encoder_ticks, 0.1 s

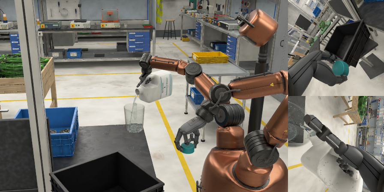R joints -112 -42 -121 49 -90 82 22, 358 -714 274, -50 -9 -86, 48 -86 -18, 15, tips 103 3 28, 17 33 59, 4 30 58, -13 28 57. L joints -4 -21 0 125 -36 44 27, 350 258 356, -1 0 -100, -98 -18 1, 40, tips 13 -12 104, 20 -64 105, 5 -65 105, -8 -36 47. Torso joints 174. Camera 614 1250 897, -11 -94 -33, -99 11 0
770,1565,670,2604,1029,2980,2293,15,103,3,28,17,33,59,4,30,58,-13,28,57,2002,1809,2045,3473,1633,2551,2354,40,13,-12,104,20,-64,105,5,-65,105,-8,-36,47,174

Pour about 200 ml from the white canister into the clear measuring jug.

765,1575,661,2621,1012,2985,2304,18,103,3,28,17,35,61,5,32,56,-15,28,46,2001,1806,2039,3474,1635,2549,2347,25,15,-46,94,18,-47,101,4,-48,100,-8,-36,47,174
